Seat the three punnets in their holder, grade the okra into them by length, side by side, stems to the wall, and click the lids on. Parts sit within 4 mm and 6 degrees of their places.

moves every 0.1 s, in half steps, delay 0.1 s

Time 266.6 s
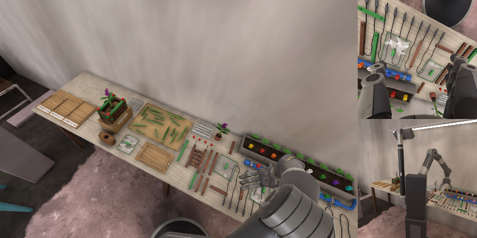C554 R627725305500600500401500510152t500408676i530590678m500590678r470590678e568594256

hold
B501500496
B503500487
B506500475
R502500500 B510500463
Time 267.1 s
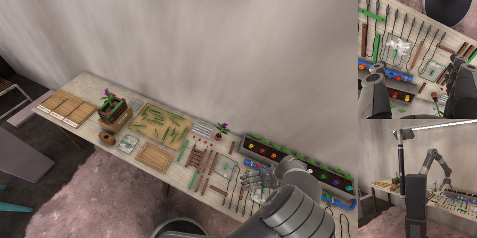C554 R630725303500600500401500513152t500408676i530590678m500590678r470590678e569594256

B513499451
R502500500 B515499442
R502500498 B516499435
B517499430
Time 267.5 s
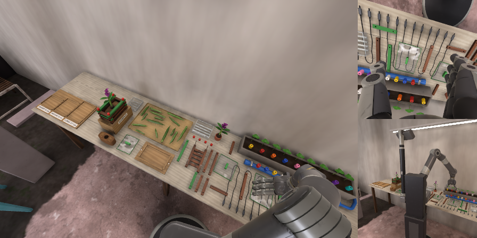C554 R648725291500600500405500531152t500408676i530590678m500590678r470590678e579594255

B519499427
B519499426
B519499426
R500500498 B518499429
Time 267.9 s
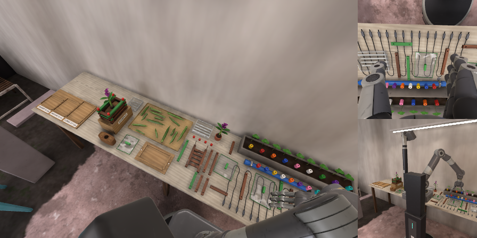C554 R664725274500600500413500549152t500408676i530590678m500590678r470590678e588594253

B517499435
B514499442
B512499451
B510499462
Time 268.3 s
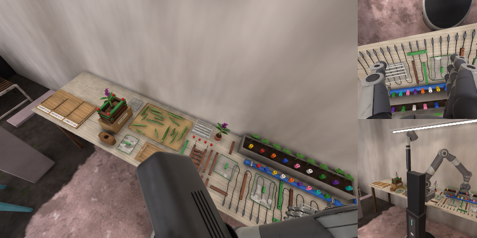C554 R675725254500600500424500565152t500408676i530590678m500590678r470590678e598594248

R498500502 B507499475
B503500487
R498498504
hold
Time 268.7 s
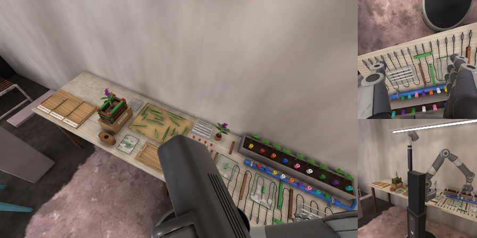C554 R678725247500600500429500570152t500408676i530590678m500590678r470590678e602594245

hold
hold
hold
R514508504500510500500t500504500i500496500m500496500r500496500
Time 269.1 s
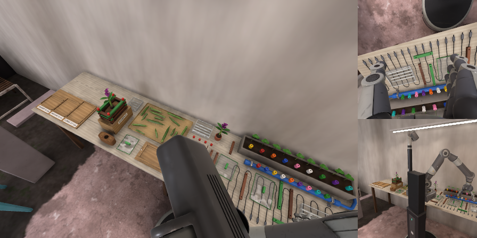C554 R678725247500600500428500570152t500408676i530590678m500590678r470590678e602594246

R532516510500520500500t500505500i500495500m500495500r500495500
R556530518500534500500i500496500
R576538524500548500500t500501500i500499500m500499500r500499500
R588546528500556500500t500507502i500497501m500497501r500497501
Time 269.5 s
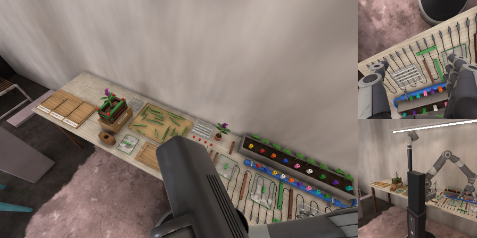C554 R690731251499600500449500586149t500413676i530585678m500585678r470585678e612601250

R598552530500562498500t500502500i500499500m500499500r500499500
R602554530500564498500t500506502i500497501m500497501r500497501
R602554530500564498500t500497499i500502499m500502499r500502499
R602556532500564498500t500502500i500499500m500499500r500499500
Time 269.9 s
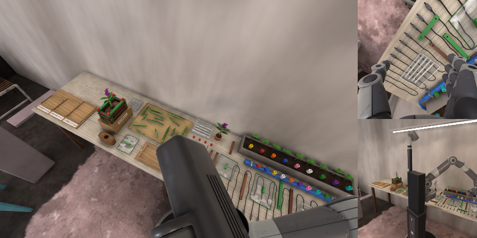C554 R712743258499600500494500600144t500416678i530583679m500583679r470583679e629620258

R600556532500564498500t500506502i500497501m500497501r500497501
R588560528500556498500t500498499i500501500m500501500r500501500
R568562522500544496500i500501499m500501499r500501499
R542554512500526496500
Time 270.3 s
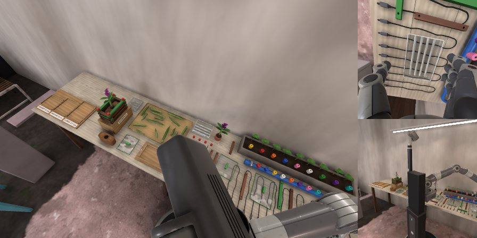C554 R729754264498600500533501595142t500417678i530583679m500583679r470583679e640639263

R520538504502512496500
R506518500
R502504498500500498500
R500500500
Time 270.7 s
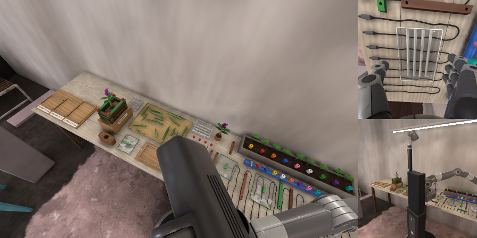C554 R733761265500600500541500591146t500414676i530584678m500584678r470584678e644650263

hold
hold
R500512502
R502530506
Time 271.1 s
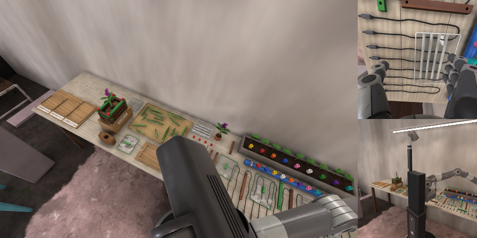C554 R733761265500600500541500591146t500414676i530584678m500584678r470584678e644650263

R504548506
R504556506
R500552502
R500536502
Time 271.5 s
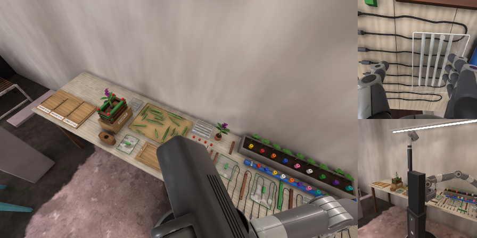C554 R734772266500600500541500591146t500414676i530584678m500584678r470584678e646657263

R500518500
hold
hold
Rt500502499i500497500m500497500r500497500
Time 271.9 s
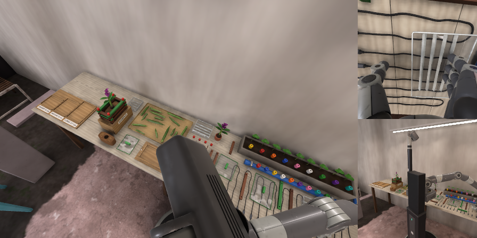C554 R734776266500600500541500591146t500414676i530584678m500584678r470583678e646660263

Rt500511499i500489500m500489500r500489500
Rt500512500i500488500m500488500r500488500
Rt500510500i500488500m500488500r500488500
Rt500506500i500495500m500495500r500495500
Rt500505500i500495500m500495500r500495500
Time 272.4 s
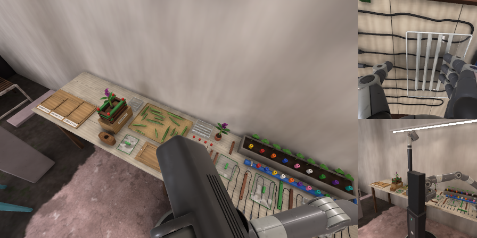C554 R734776266500600500541500591123t500425676i530571678m500571678r470571678e646660263

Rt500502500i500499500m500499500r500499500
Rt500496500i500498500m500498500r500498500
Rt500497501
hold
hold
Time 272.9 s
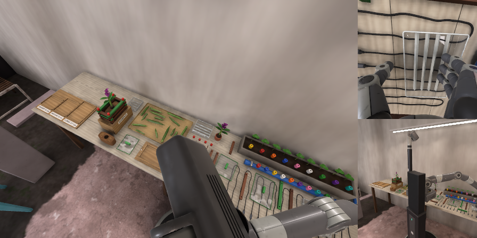C554 R734776266500600500541500591119t500426677i530567678m500567678r470567678e646660263

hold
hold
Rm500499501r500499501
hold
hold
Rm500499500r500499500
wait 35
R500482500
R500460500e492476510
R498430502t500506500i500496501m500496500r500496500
